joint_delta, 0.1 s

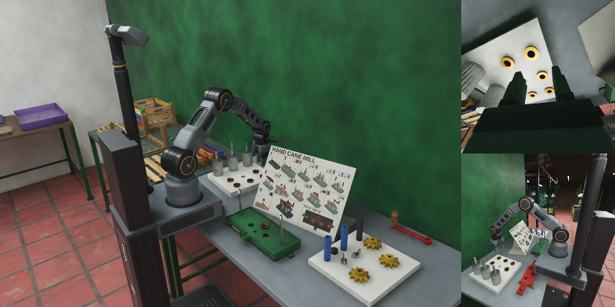R joints -15 44 89 0 47 28, 553 131 129, -1 -1 -100, -22 -98 1, 47. Torso joints 577. Base. Camera -403 -1252 918, 45 80 -40, 85 -51 -7

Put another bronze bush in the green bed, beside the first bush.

R492555468501474512500 B500500500
